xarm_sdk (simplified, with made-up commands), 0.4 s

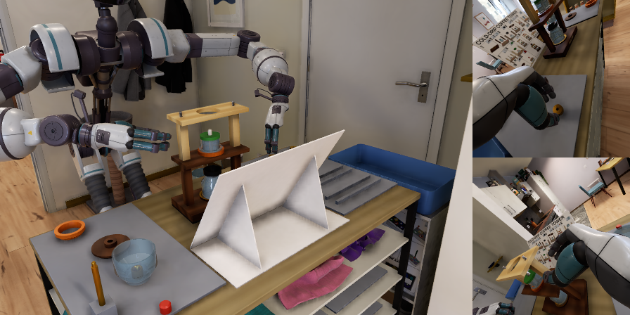R 663 -117 262, 9 96 -26, 100 -9 0, 42, tips 21 27 153, 30 89 155, 6 89 154. L 567 417 65, 0 0 -100, -64 77 0, 39, tips 21 -28 153, 34 -87 154, 9 -88 154. Base. Camera 1548 -568 588, -72 58 -38, 64 77 -3
right.set_servo_cartesian([663.1, -117.4, 261.6, -180.0, -75.0, 84.9])
right.set_gripper_position(297)
right.move_thumb(21.1, 27.1, 153.4)
right.move_index(29.6, 88.9, 154.6)
right.move_middle(5.9, 89.2, 154.4)
left.set_servo_cartesian([566.7, 416.6, 65.0, 179.9, -0.3, -140.2])
left.set_gripper_position(279)
left.move_thumb(20.8, -28.2, 153.0)
left.move_index(33.7, -87.4, 154.4)
left.move_middle(9.1, -87.9, 154.1)
base.move(0.0, 0.0, 0.0)

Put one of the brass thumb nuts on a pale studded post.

right.set_servo_cartesian([665.6, -92.2, 255.0, -180.0, -75.0, 84.9])
right.set_gripper_position(250)
right.move_thumb(21.6, 33.3, 152.4)
right.move_index(29.6, 85.3, 154.1)
right.move_middle(5.9, 87.7, 154.4)
left.set_servo_cartesian([566.7, 416.5, 43.2, 179.7, -0.2, -140.1])
left.set_gripper_position(283)
left.move_thumb(20.9, -27.8, 153.0)
left.move_index(33.7, -87.6, 154.4)
left.move_middle(9.2, -88.1, 154.1)
